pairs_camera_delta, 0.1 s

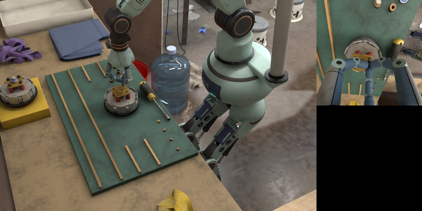R -133 -90 1320, 0 74 67, 100 -6 6, 5, tips 0 -11 132, 9 5 132, -8 4 132. Base. Camera 940, 0 -74 -67

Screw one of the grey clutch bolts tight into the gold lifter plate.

position x=+0 y=+2 z=+1 grip=-5 thumb thumb_x=+0 thumb_y=+4 thumb_z=-3 index index_x=-6 index_y=-4 index_z=-4 middle middle_x=+7 middle_y=-4 middle_z=-5 | base forward=+0 left=+0 turn_left=+0.0
